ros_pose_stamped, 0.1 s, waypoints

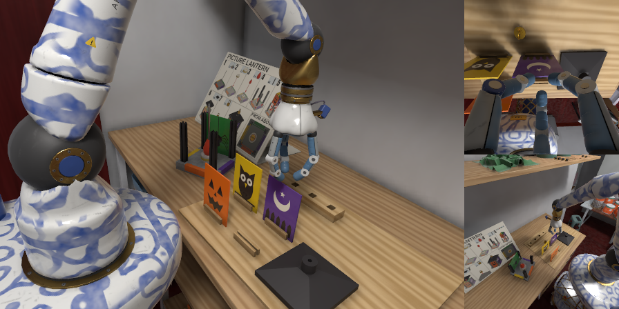R 456 -26 162, -3 -7 -100, -44 -89 8, 24, tips 0 -20 146, 17 10 147, -18 10 147. Base. Camera 36 -435 496, 50 73 -46, 84 -54 5
pose: {position: {x: 0.4563, y: -0.0260, z: 0.1624}, orientation: {x: 0.973, y: -0.226, z: -0.006, w: 0.039}}
gripper: {position: 0.0236}
thumb: {thumb_x: 0.0000, thumb_y: -0.0196, thumb_z: 0.1463}
index: {index_x: 0.0169, index_y: 0.0096, index_z: 0.1470}
middle: {middle_x: -0.0176, middle_y: 0.0103, middle_z: 0.1470}
base: {forward: 0.0000, left: 0.0000, turn_left: 0.000}

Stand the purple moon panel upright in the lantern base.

pose: {position: {x: 0.4564, y: -0.0249, z: 0.1552}, orientation: {x: 0.974, y: -0.222, z: -0.001, w: 0.037}}
gripper: {position: 0.0221}
thumb: {thumb_x: 0.0000, thumb_y: -0.0193, thumb_z: 0.1459}
index: {index_x: 0.0168, index_y: 0.0095, index_z: 0.1471}
middle: {middle_x: -0.0175, middle_y: 0.0104, middle_z: 0.1470}
base: {forward: 0.0002, left: 0.0001, turn_left: 0.001}
